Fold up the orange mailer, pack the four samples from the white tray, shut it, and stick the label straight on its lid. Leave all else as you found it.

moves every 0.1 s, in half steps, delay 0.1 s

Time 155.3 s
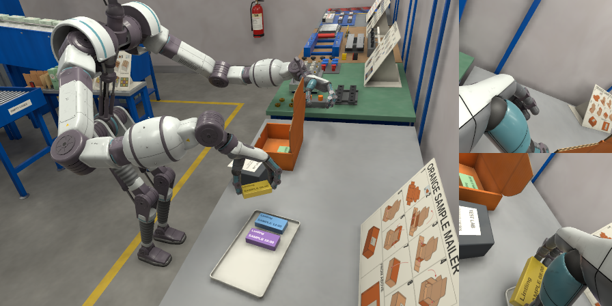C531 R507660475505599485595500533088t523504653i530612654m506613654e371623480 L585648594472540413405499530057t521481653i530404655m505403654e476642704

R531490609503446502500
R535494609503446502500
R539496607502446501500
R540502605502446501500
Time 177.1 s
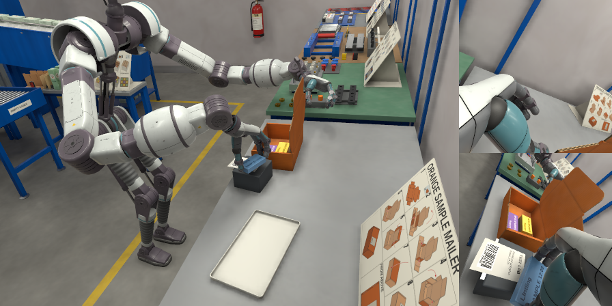C531 R507659508511599491565500576088t522505654i530613655m506614655e377624483 L585649594472541413405499530057t521481653i530404655m505403654e476642704

R535498602502450501500
R536500600500456500500
R536502600499466502500
R536502600501478503500e567506535
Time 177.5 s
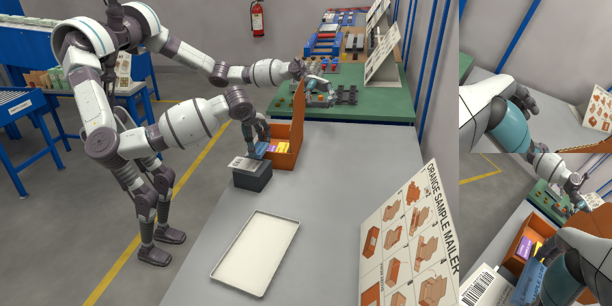C531 R514659530513599494538500593088t522505654i530613655m506614655e394627491 L585649594472541413405499530057t521481653i530404655m505403654e476642704

R536500600502490501500e556506535
R534500599
R532504598
R530528587
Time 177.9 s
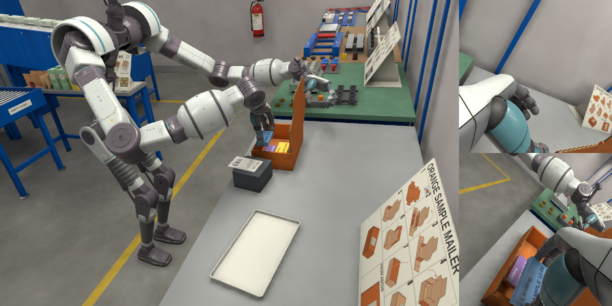C531 R522659552513599495533500594088t522505654i530613655m506614655e406629499 L585648594472540413405499530057t521481653i530404655m505403654e476642704

R525552571
R513576540
R504590514
R498574499
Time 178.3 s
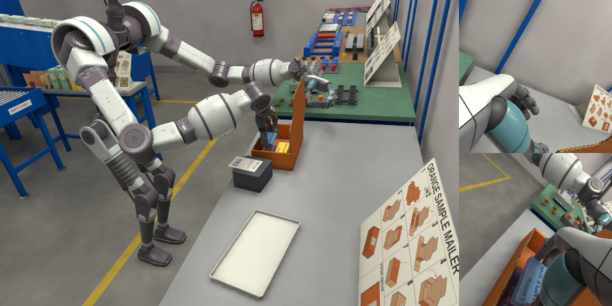C531 R526674562512599495533500594088t521505654i530613655m506614655e409636506 L585649595472540413405499530057t521481653i530404655m505403654e476642704

R499542497
R500522500
R499518502
hold
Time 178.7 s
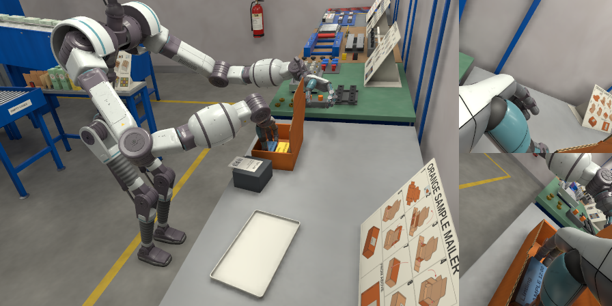C531 R526680562513599496534500594088t521504654i530613655m506613654e407638508 L585648594472541413405499530057t521481653i530404655m505403654e476642704

hold
hold
hold
L484498500497504493500t500497500i500503500m500502500
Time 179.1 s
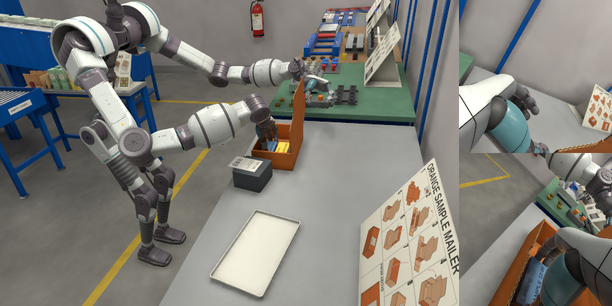C531 R526680562513599495534500594088t520504654i530613655m505613654e407638507 L585648594472540413405499530057t521481653i530404655m505403654e476642704

L463494499495506488500t500493500i500506500m500505500
L449498504496504491500
L442500512t501495500i500506500m500505500e466522550
L438504510t501496500i500506500m500505500
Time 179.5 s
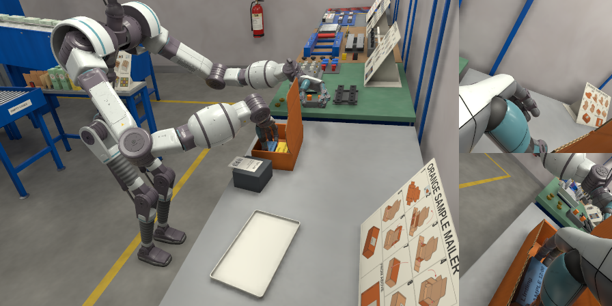C531 R526680562513599496534500594088t520504653i530613655m505613654e407638507 L574648596472541413406505533043t521473653i530410655m505409654e469647711

L438504503t500496500i500506500m500505500
L445504486t500497500i500506500m500505500
L457504470t501498501i500506500m500505500
L473506456500502500500t502499501i500506500m500505500
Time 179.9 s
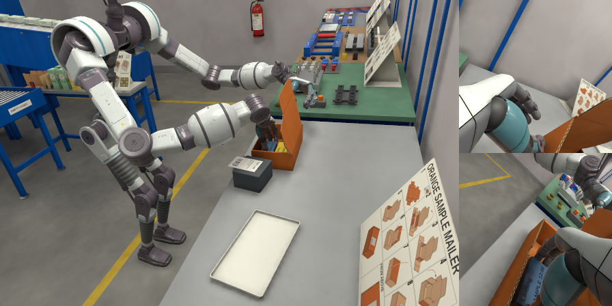C531 R525680562513599496533500594088t520504653i530612655m506613654e407638507 L563648594472540413406505533027t519464652i530418655m506415654e463651718

L485510447t502499501i500507500m500505500
L494510440t501498500i500507499m500505500
L501510436t500496500i500502499m500505500
L504510438t501500500m500505500
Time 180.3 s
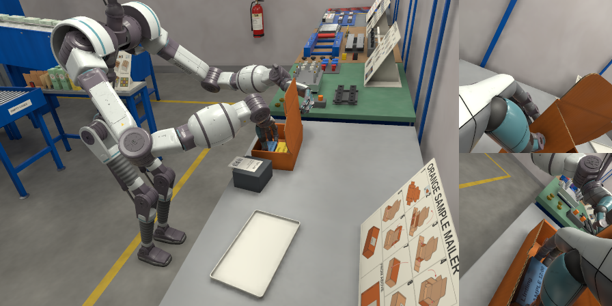C531 R526680562513599495533500594088t520504653i530612655m506613654e407638507 L561650583472540413406506533018t521462653i530424655m506422655e465652710

L504510442m500505500
L504506463m500505500
Rt503519500i499490501m501494500 L503504483i500499500m500505500
Lt501494499i500502500m500501500
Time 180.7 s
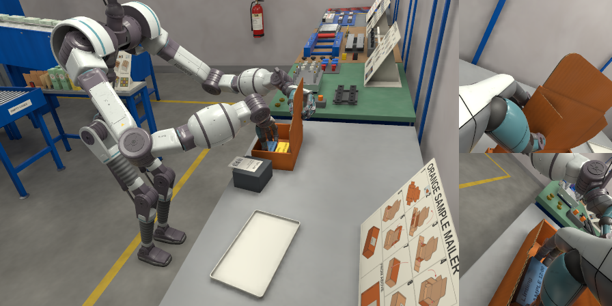C531 R526680562513599496533500594088t520504653i530613655m506613654e407638507 L561651575471540413406506534018t521464653i530423654m505427655e466653704

L502502497t501485496i500508498m500502498
Lt502477493i499513496m501505497
L502502497t502480493i499512495m501507496
Lt501485495i500511496m501507497
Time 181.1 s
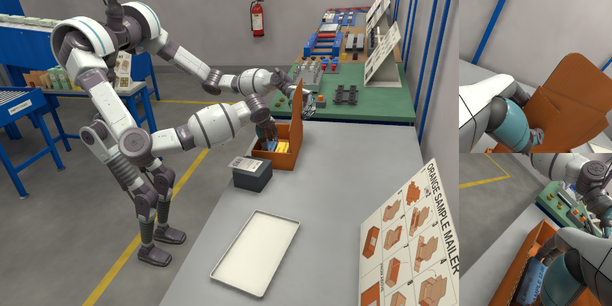C531 R526680562513599496533500594088t521504653i530613655m506614654e407638507 L561651575472541413406506533004t522454651i530429653m506429653e466653704

Li500511496
L501500498
Lt501484495m500507498
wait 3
L500502504t501488496i500509497m500506497
L499500513t500496499i500503499m500502499
L497500524t500501500i500499500m500499500
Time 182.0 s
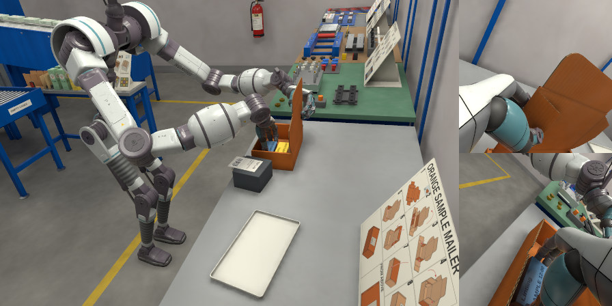C531 R526680562513599496533499594088t521504653i530613655m506614654e407638507 L561651575472541413406506533005t522454652i530429653m506429654e466653705

L498498534
L501498538t500501500i500499500e496494535
L501496538m500500499
Rt504517501i499488501m500493500 L504496551t500502500i500498500m500499499
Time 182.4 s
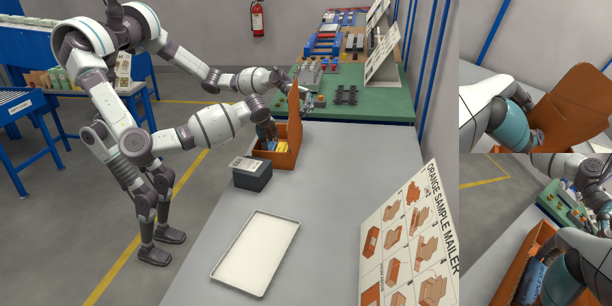C531 R526680562514599496533499594088t520505653i530613655m506614654e407638508 L560650582472541413406506533011t521457652i530426654m506425655e465652711

L508496570t500506500i500493500m500494499
L510496581t501512500i500487500m500489498
L510496573t500510501i500486500m500490499
L507498544i500493500m500495500
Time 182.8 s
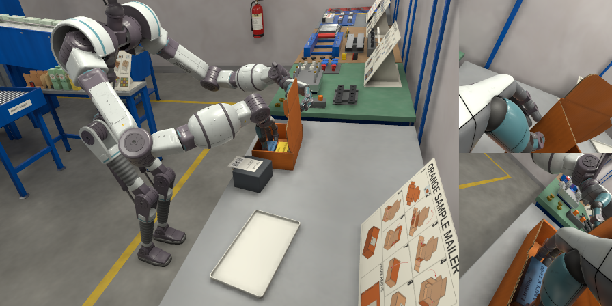C531 R526680562513599496533500594089t521504654i529613655m506614655e407638508 L561649597472541413406506533030t522466653i530415654m506416654e462651721

Li500501501m500500501
Li500504501
L504500498
hold
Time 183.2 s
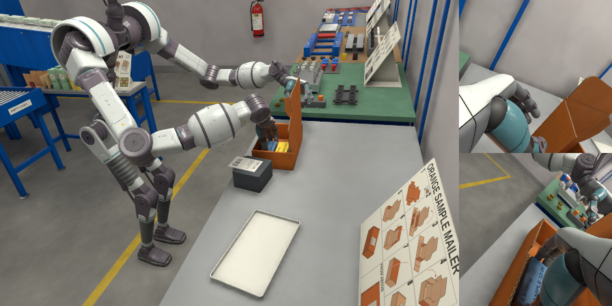C531 R526680562513599496533499594088t521504654i529613655m506614655e408638508 L562649600472541413406506533035t521470653i530413655m506414654e461651722

hold
L503502499
L504502500
hold
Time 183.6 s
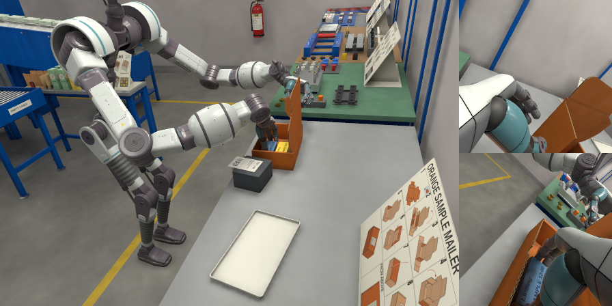C531 R526680562513599496533500594088t521504654i529613655m506614655e407638508 L562648600472541413406506533035t521470653i530414655m506414654e462651722

hold
hold
R499510497499498502500t502509501i500494501m500497500 L470504524503500499500t500496500i500505500m500503500
R499506497t500501500i500499500m500499500 L442506547507502497500t500495500m500505500
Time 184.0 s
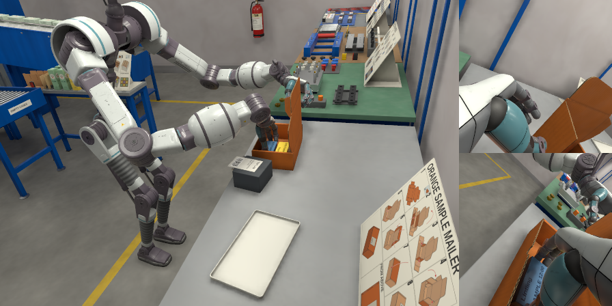C531 R526680562513599496532500595089t521504654i529613655m506614655e408638508 L560649602472541413406506533033t521469653i530415655m506415654e460651725

R499502497500498500500t500499500i500501500m500501500 L438506545513514489500t500497500i500503500m500501500
R499492497 L445504526520526482500t501490498i500507498m500503499
R500456496t499500500m500501500 L457506509525532478500t500499500i500502500m500501500
R500420496t500499500i500501500m500501500 L467508501528532477500t500495499i500504499m500503500
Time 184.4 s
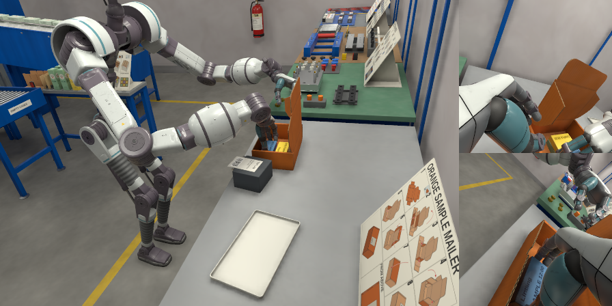C531 R525676562513599496531500595093t521502653i529615655m506615655e408637507 L548651609466556425413511548020t522461652i530422654m506419654e458647735

R494408483501508505500t500495500i500505500m500505500e507460472 L469504498529534475500t500504501i500497501m500501501
R487422467506520510500t500490500i500510500m500509500 L469504498528534477500
R481444442510532515500t500491500i500506500m500508500 L472504497528532477500
R476466427512540519500i500503500 L471506494528532477500t500501500i500499500
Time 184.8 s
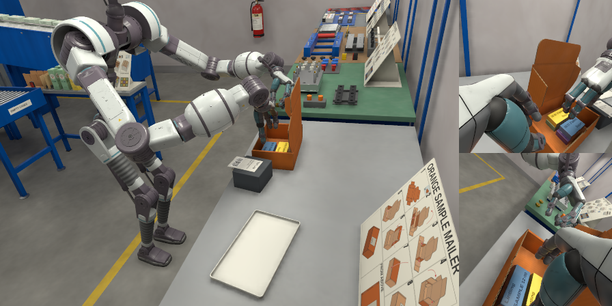C531 R523659555507600498544499590112t521492653i530624655m506624655e407630500 L541653610463576447429514569024t522464653i530420655m506420655e464641735

R477480421517542522500 L469506489528534477500
R481486426522542522500 L470506484526534476500
R484492430524540521500 L471506478525532473500
R484494433527538521500 L473510470524532472500
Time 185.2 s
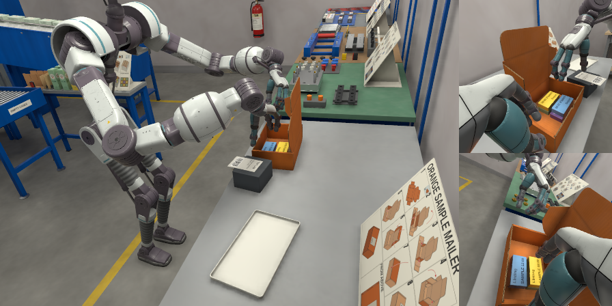C531 R518655539492599513570496571113t521491653i530625655m506625655e399629494 L535655607469591472450510586024t522465653i530419655m506420655e471635731

R486494434528538519500 L475510452521532473500
R485496431527538518500 L475510436519532472500e535486449
R484496433527538518500 L474512426516532470500e535488442
R484494437525536517500 L477512428515530471500
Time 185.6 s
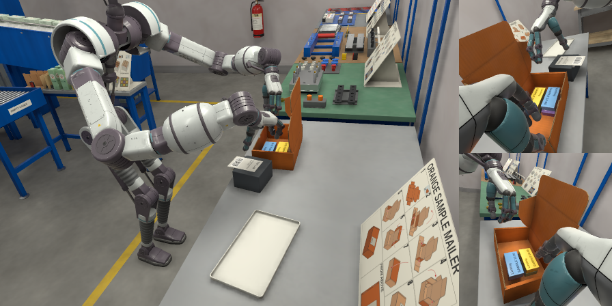C531 R514653526486592537588495547113t521491653i530625655m506625655e391630491 L530657596486599491474505596024t522465653i530419655m506420655e478633721

R490498462516524512500 L485508454508520482500
hold
R500502504
hold
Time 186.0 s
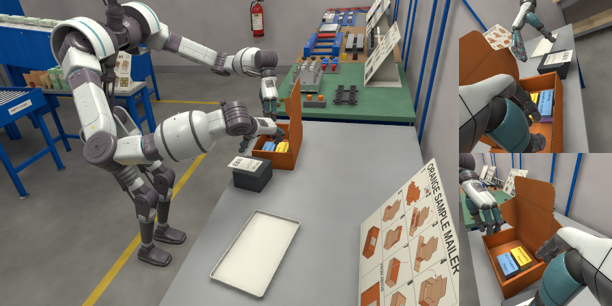C531 R513653521485588545593497537113t521491653i530625655m506625655e388630490 L529658590494600496483503599024t522465653i530419655m506420655e480632716

hold
R499500497
R500500496 L498500496
R499502497 L497500498
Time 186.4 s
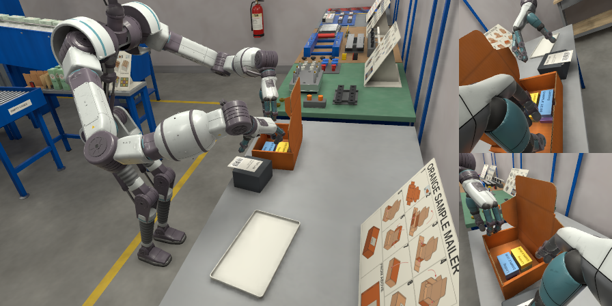C531 R513653521485588545593497537113t521491653i530625655m506625655e388630490 L528658590493600495483503599024t522465653i530419655m506420655e480632716

hold
hold
hold
hold
R507498481516514500500t500502500m500497500 L497506473501502498500
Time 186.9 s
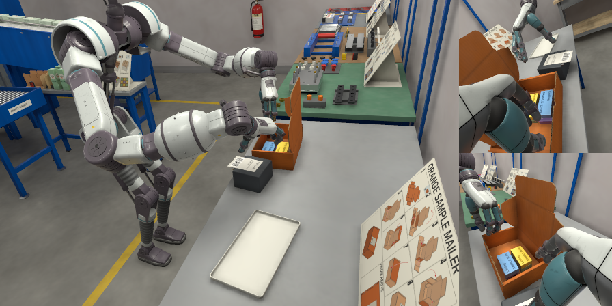C531 R513653521485588545593497537113t521491653i530625655m506625655e388630490 L528658590493600495483504599024t522465653i530419655m506420655e480632716

R515496463532530501500t500506500i500497500m500494500 L495510446503504495500
R516500454538536499500t500509500i500493500m500491500e469524505 L491510432503506495500
R515500455538538499500t500510500i500491499m500490500e466526506 L491508432503506495500
R516500458538538499500t500510500i500492499m500489500e469530509 L492510435503504495500
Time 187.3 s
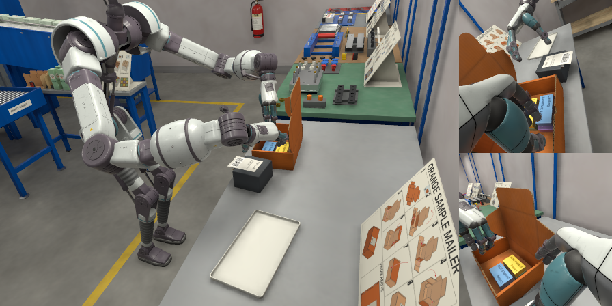C531 R516652514497576565598491516098t521499654i529619655m506617655e382635491 L527660579496600497486502599024t522465653i530419655m506420655e483633704

R518500462538538499500t500510500i500492500m500489500e470534515 L492512439501504494500
R521498461538538499500t500510500i500491500m500489500e475534518 L494520443501506494500
R528498461538536499500t500510500i500490500m500489500e483532520 L495528450
R547500460533532499500t500509500i500490500m500495500e510524522 L496546467501502498500
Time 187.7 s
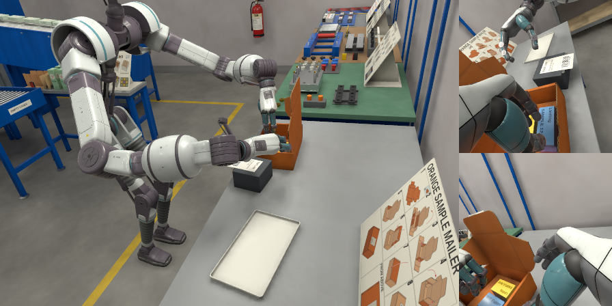C531 R521650506517555581598491485073t521512654i529607655m506603655e378641494 L526664566499600499490501600024t522465653i530419655m506420655e484634693

R568498464529528498500t500502500i500496500m500496500e540514526 L498556487
R589494471517518499500t500502500i500495500e574494528 L501546498
R598494484t500498500i500499500m500499500 L501532503
R599494501t500505499i500496499m500498499 L499524502
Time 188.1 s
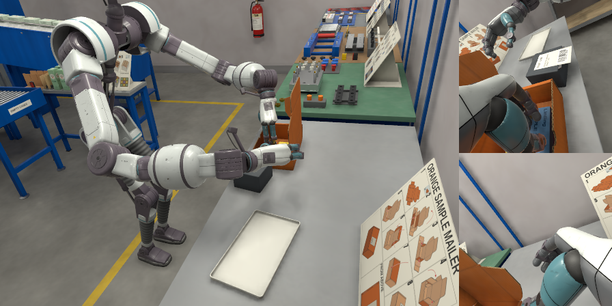C531 R537649499531540586595494469061t521517654i529599655m506598655e393640500 L525674563500600500491500600024t522465653i530419655m506420655e481638692

R594496518t500501500i501499500m500499500 L500522500
R573496553t500502500i500498500m500499500 L500518500
R548500575
R526502555i500499500 Lm500499499
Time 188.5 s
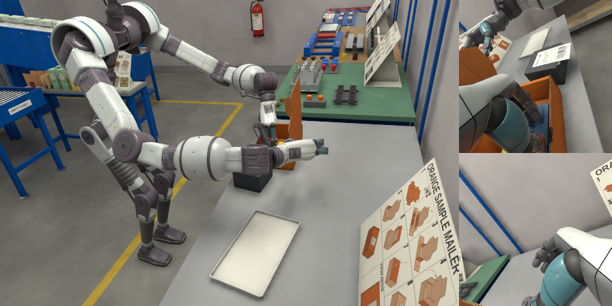C531 R554648506531540586595494469057t521519653i530597655m506596654e407638507 L525675563500600499491501600024t522465653i530420655m506420655e481638691

R510500518
Lm500499500
Lt499500500
hold
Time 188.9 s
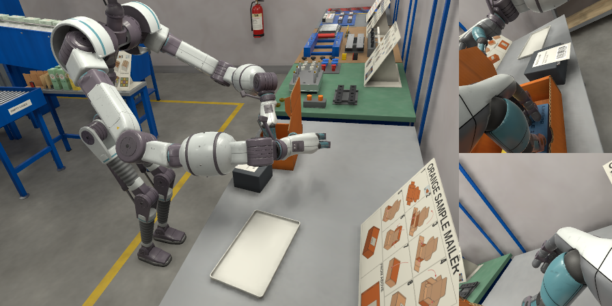C531 R556648511532541586595494468057t521519653i530596655m506596654e407638507 L525675563500600499491501600025t521465653i530420655m506419654e481638691

hold
R504502500
R508502502 Lt499500501
Li500499500
hold
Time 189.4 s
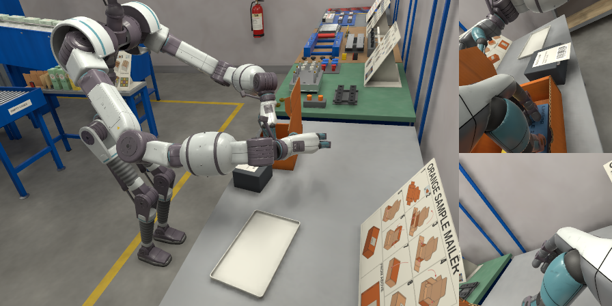C531 R557648511532541586595494468057t521519653i530596655m506596654e408638508 L525675563500600500490500600025t521464653i530419655m506419654e481638691

hold
R476502505499500497500t500502500i500497500m500498500 Lt500501500
R451502513500500493500t500505500i500495500m500495500e434532482 L500518500498500499500
R438506519i500495500e423536480
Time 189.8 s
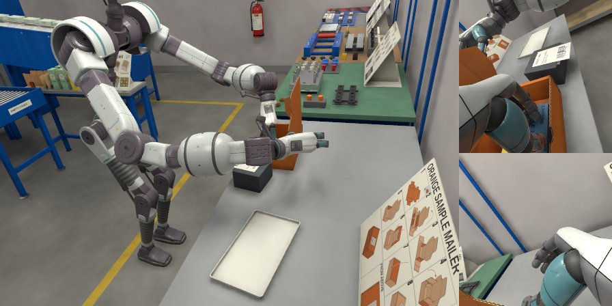C531 R552648513533541585594491468052t521521653i530594655m506594654e401642506 L525675563500600500491500600025t522464653i530419654m506419654e481638691

R440506523t500504500i500495500m500495500
R445508530t500504500i500495500m500495500
R451508539t500503500i500495500m500495500
R466508545t501503500i500495500m500495500
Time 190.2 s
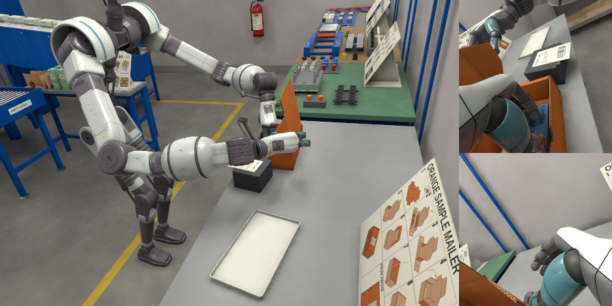C531 R539649519533540585594490468036t520531653i530587655m506588654e386648503 L525675563500600500491500600025t521465653i530419654m506419654e481638691

R483506548t501502500i500495500m500495500 Li500500501
R504508549t502501501i500495500m500495500
R522510550500500500500t501501501i500495500m500495500
R536510549t501502501i500495500m500495500
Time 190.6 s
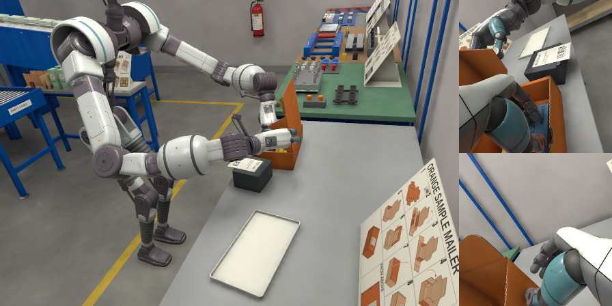C531 R538650529533540585594490468026t521535653i530581655m506581654e384650505 L525675563500600499490501600025t521465653i530420655m506419654e481638691

R541510548t500503500i500495500m500495500 Li500498500
R542510546t500505500i500500499m500495500e535500519
R538510541t500503499i500497499m500499499
R526506527t501505499i500496499
